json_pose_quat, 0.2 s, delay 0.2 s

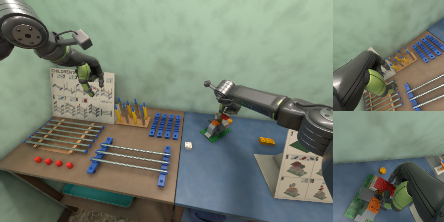R 675 -190 123, 1 4 -100, 70 -71 -2, 13, tips 17 26 106, 18 64 107, 6 44 74, -10 40 66, -21 39 60. L 454 311 363, 0 0 -100, -100 1 0, 25, tips 15 -19 125, 15 -75 125, 6 -44 74, -10 -40 67, -21 -39 59. Base. Camera 107 16 597, 75 13 -65, 17 -99 0
{"right": {"position": [0.675, -0.190, 0.123], "rotation": [0.014, -0.926, -0.378, -0.013], "gripper": 0.013, "thumb": [0.017, 0.026, 0.106], "index": [0.018, 0.064, 0.107], "middle": [0.006, 0.044, 0.074], "ring": [-0.010, 0.040, 0.066], "little": [-0.021, 0.039, 0.060]}, "left": {"position": [0.454, 0.311, 0.363], "rotation": [0.002, -0.705, 0.709, 0.000], "gripper": 0.025, "thumb": [0.015, -0.019, 0.125], "index": [0.015, -0.075, 0.125], "middle": [0.006, -0.044, 0.074], "ring": [-0.010, -0.040, 0.067], "little": [-0.021, -0.039, 0.059]}, "base": [0.000, 0.000, 0.000]}

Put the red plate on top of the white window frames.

{"right": {"position": [0.674, -0.191, 0.124], "rotation": [0.004, -0.927, -0.375, -0.005], "gripper": 0.004, "thumb": [0.017, 0.032, 0.106], "index": [0.018, 0.057, 0.107], "middle": [0.006, 0.044, 0.073], "little": [-0.021, 0.039, 0.059]}, "left": {"index": [0.016, -0.075, 0.125]}}
